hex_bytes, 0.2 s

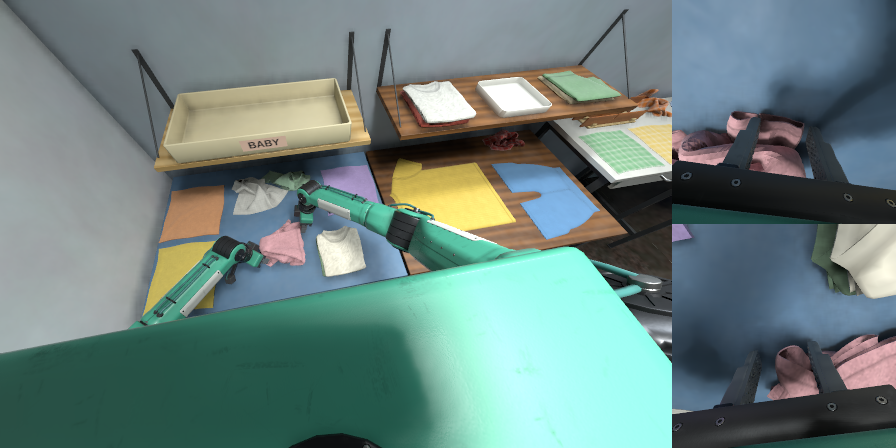R -139 825 475, -24 97 -6, 10 -3 -99, 50. L -297 830 326, 13 96 26, -88 -1 47, 50. Base. Camera 847, 0 87 50, 100 0 0

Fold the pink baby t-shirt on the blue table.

7F880683B8008008008A97F67F983B8087F87FD8BC800800800
